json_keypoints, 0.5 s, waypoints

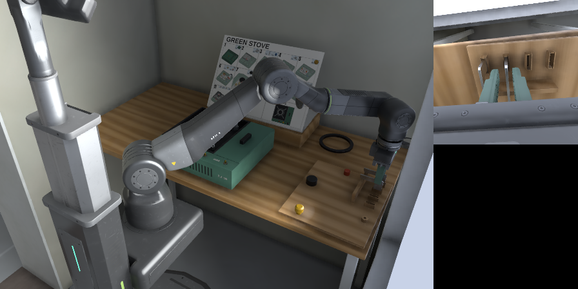R 505 -566 67, 0 0 -100, -100 3 0, 20. Base. Camera -581 -654 829, 71 45 -55, 53 -85 -1
{"arm": {"points": [505.0, -566.4, 187.0, 525.0, -567.0, 67.0, 485.1, -565.9, 67.0]}, "base": [0.0, 0.0, 0.000]}

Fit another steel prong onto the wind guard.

{"arm": {"points": [504.5, -565.9, 165.7, 514.7, -566.3, 45.8, 494.7, -565.8, 45.7]}}
